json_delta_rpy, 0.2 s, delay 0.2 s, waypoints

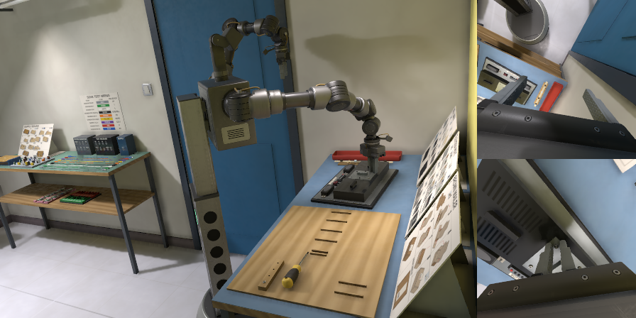R 647 -200 73, 0 0 -100, 25 -97 0, 15. L 430 289 509, 0 0 -100, 44 90 0, 110. Base. Camera -219 -1737 738, 16 94 -30, 97 -21 -15

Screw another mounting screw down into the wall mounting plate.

{"right": {"position": {"x": -0.1, "y": 0.4, "z": -0.5}, "rotation": {"roll": 0.0, "pitch": 0.0, "yaw": 56.5}}, "left": {"position": {"x": -0.2, "y": 0.1, "z": -0.4}}}
